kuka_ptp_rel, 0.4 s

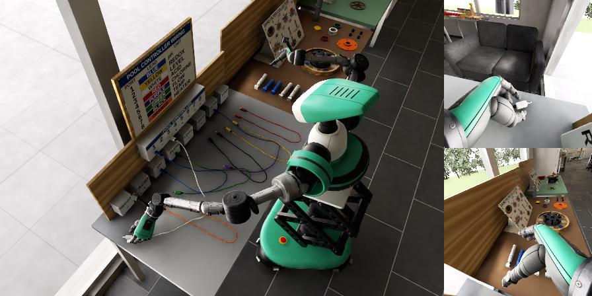R joints 149 86 -111 133 -128 103 -42, 495 -399 263, 70 1 -71, 1 -100 0, 96, tips 15 -12 123, 21 106 124, 4 106 125, -13 107 122, -28 104 102. L joints 107 62 -118 55 -131 61 -32, 611 705 22, 57 31 -77, 48 -88 0, 15, tips 15 -26 124, 15 -68 126, 6 -44 74, -10 -40 66, -22 -39 60. Torso joints 160. Base. Camera -14 975 1353, 32 -52 -79, -85 -53 0

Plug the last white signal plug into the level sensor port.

R: PTP_REL {A1 -0.02, A2 -0.16, A3 -0.01, A4 -0.06, A5 0.03, A6 0.02, A7 0.08}
L: PTP_REL {A1 -1.36, A2 -0.82, A3 0.01, A4 -1.37, A5 0.32, A6 -1.03, A7 0.49}
L: GRIP(14.6)
L: SET_index({index_x 0.5, index_y 1.3, index_z 0.0})
